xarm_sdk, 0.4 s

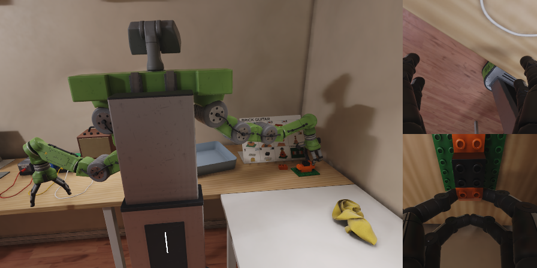R 310 -825 67, 0 -27 -96, 100 5 -1, 24, tips 19 -20 146, 18 20 146, -18 5 140, -18 -5 140. L 155 566 65, 0 0 -100, 51 -86 0, 126, tips 18 74 147, 18 -74 147, -18 -74 147, -18 74 147. Base. Camera -812 -100 673, 94 -6 -33, -8 -100 -4
right.set_servo_cartesian([310.3, -825.2, 67.0, -179.4, 15.5, 92.9])
right.set_gripper_position(164)
right.move_thumb(18.9, -19.9, 145.7)
right.move_index(18.4, 20.5, 146.0)
right.move_middle(-18.4, 4.7, 140.2)
right.move_ring(-18.4, -4.7, 140.2)
left.set_servo_cartesian([155.3, 566.4, 64.6, -179.8, 0.1, 30.7])
left.set_gripper_position(850)
left.move_thumb(18.4, 74.0, 146.6)
left.move_index(18.4, -74.1, 146.5)
left.move_middle(-18.4, -74.1, 146.5)
left.move_ring(-18.4, 74.1, 146.5)
base.move(0.0, 0.0, 0.0)

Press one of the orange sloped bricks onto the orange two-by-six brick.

right.set_servo_cartesian([310.1, -824.3, 57.9, -179.5, 15.5, 92.9])
right.set_gripper_position(66)
right.move_thumb(18.7, 15.2, 126.9)
right.move_index(18.4, -26.7, 116.1)
right.move_middle(-18.4, -23.5, 121.4)
right.move_ring(-18.4, 23.4, 121.4)
left.set_servo_cartesian([155.0, 567.1, 64.2, -179.9, 0.2, 30.7])
base.move(-0.1, 0.0, 0.0)
